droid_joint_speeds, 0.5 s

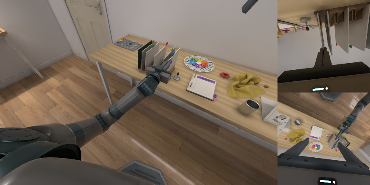R joints 123 41 -75 98 -68 104 -116, 555 -199 435, 27 18 -94, -3 98 18, 128. L joints 29 13 -37 119 -16 -54 37, 721 32 145, 96 -27 0, 27 96 0, 3. Torso joints 589. Base. Head 19 49. Camera 129 24 511, 62 21 -76, 32 -95 0

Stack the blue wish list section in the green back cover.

[0.00, 0.00, 0.00, 0.00, 0.00, 0.00, 0.00, 0.00, 0.14, -0.02, 0.01, 0.09, 0.12, -0.21, -0.07, 1.00, 0.000, 0.000, 0.000, 0.000, 0.00, 0.00]
